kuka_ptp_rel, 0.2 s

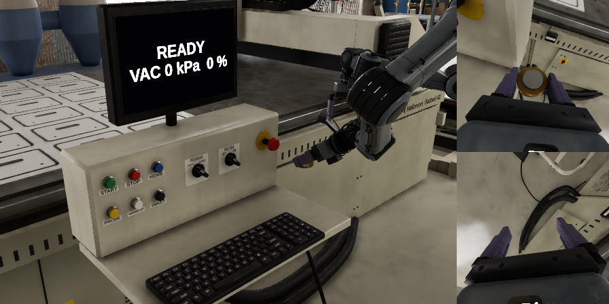R joints 32 -13 -33 70 54 -106 24, 534 9 134, -1 12 -99, 67 74 8, 94. L joints 21 63 -82 114 43 -48 -120, 455 318 92, 82 11 -56, 14 -99 0, 59. Torso joints 496. Base. Camera -344 1322 619, 70 -61 -37, -66 -75 -1

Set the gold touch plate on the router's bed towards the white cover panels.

R: PTP_REL {A1 0.01, A2 -0.06, A3 0.02, A4 -0.05, A5 0.00, A6 0.04, A7 0.01}
L: PTP_REL {A1 2.87, A2 -4.89, A3 1.89, A4 -3.95, A5 -6.72, A6 -0.54, A7 1.32}
L: GRIP(49.2)
